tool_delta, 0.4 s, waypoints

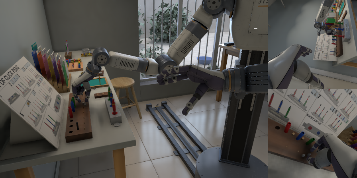R -255 399 834, 0 100 0, -100 0 -8, 7, tips 15 31 124, 15 63 125, 6 44 74, -10 40 66, -21 39 60. L 105 245 519, -83 52 -19, 47 49 -74, 96, tips 15 12 123, 21 -106 124, 4 -106 125, -13 -107 122, -28 -104 102. Base. Camera 453, -1 39 92, 100 4 0

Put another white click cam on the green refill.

R500501510500500500499t500501500i500499500m500500500r500500500l500500498 L500500500 B500500500
